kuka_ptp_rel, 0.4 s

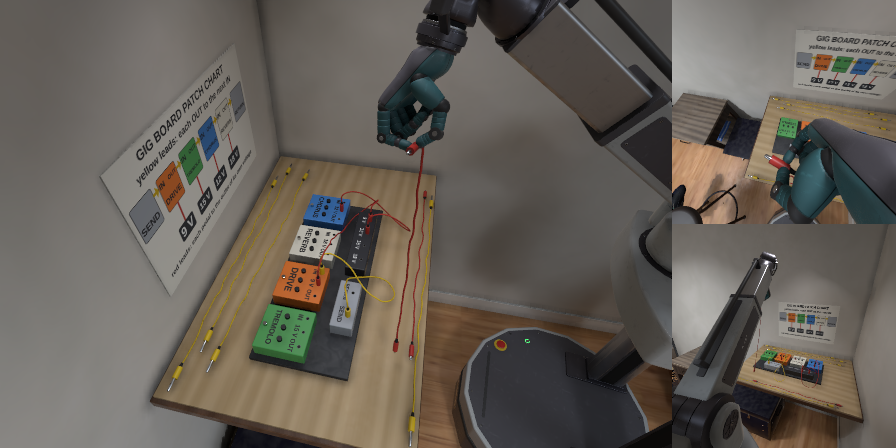R joints -15 124 186 21 -108 41, 589 254 579, -45 49 -75, 86 0 -52, 0, tips 18 38 103, 19 59 104, 7 33 70, -8 28 64, -17 31 56. Torso joints 695. Base. Camera 541 708 902, 24 -65 -72, -94 -34 -1

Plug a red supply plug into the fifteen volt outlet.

; hold
